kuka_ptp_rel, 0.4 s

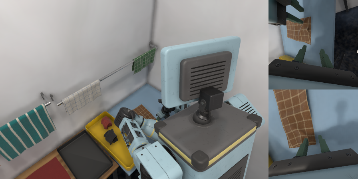R joints 40 23 -39 116 29 -99 -140, 423 -128 38, 23 13 -96, 15 -98 -10, 34. L joints 98 -4 -125 122 32 -97 44, 316 -24 60, 64 -5 -76, -76 8 -64, 45. Torso joints 464. Base. Camera -122 456 1099, 60 -39 -70, -52 -85 2

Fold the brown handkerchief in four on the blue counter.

R: PTP_REL {A1 -0.60, A2 0.18, A3 -1.30, A4 -0.68, A5 -1.67, A6 1.04, A7 0.17}
